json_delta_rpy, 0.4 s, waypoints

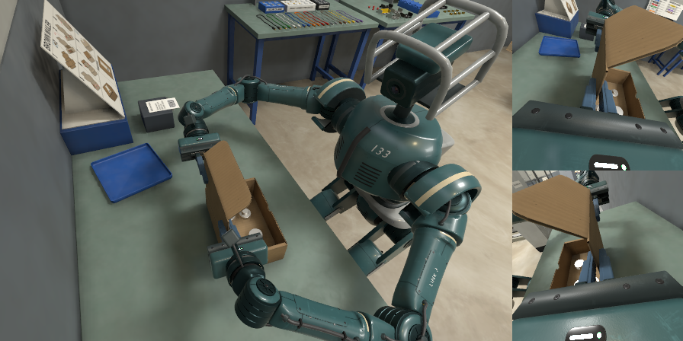R 530 -80 166, 4 95 -31, 100 -4 -1, 8. L 538 75 167, -6 -95 -30, -100 6 1, 8. Base. Camera 662 419 717, -33 -62 -71, -92 39 9

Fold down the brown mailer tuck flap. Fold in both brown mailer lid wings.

{"right": {"position": {"x": 1.0, "y": -0.1, "z": 0.2}, "rotation": {"roll": 0.0, "pitch": 0.0, "yaw": -0.5}, "grip": 0.42}, "left": {"position": {"x": 0.0, "y": 1.0, "z": -1.0}, "rotation": {"roll": 0.0, "pitch": 0.0, "yaw": 0.5}, "grip": 0.43}, "base": {"forward": 0.0, "left": -0.1, "turn_left": 0.0}}
